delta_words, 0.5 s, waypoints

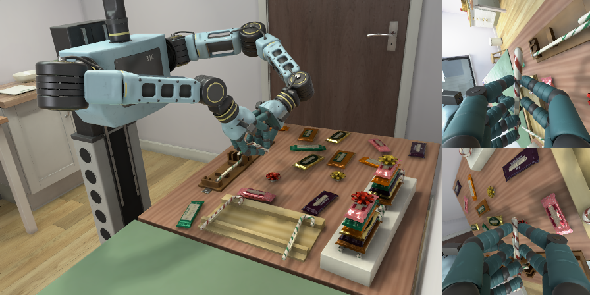R 67 401 881, 52 80 28, -71 59 -38, 4, tips 19 -11 130, 19 9 131, -19 11 131, -19 -11 131. L 43 405 941, -74 50 -45, 44 87 23, 6, tips 18 13 131, 19 -9 132, -19 -11 132, -19 15 131. Base. Camera 544, -3 41 91, 100 8 0

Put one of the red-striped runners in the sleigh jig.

R right 0 tipaway 0 open 22t500490500i500512500m500510500r500491500 L right 0 tipaway 0 close 6t500490496i500511494m500514494r500486495 B500500500
